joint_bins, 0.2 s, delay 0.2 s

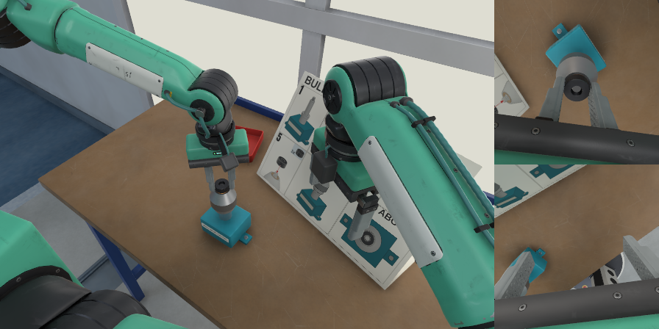R joints -31 97 54 121 107 -106 86, 407 -444 1061, 0 0 -100, -74 -67 0, 110. L joints 121 -14 -109 84 -55 70 115, 448 -217 979, 0 0 -100, -48 87 0, 29. Torso joints 553. Base. Camera 47 -446 1480, 66 28 -70, 37 -93 -2

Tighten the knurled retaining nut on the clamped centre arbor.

128 128 128 128 128 128 128 255 118 131 138 128 117 137 54 0 128 128 128 128
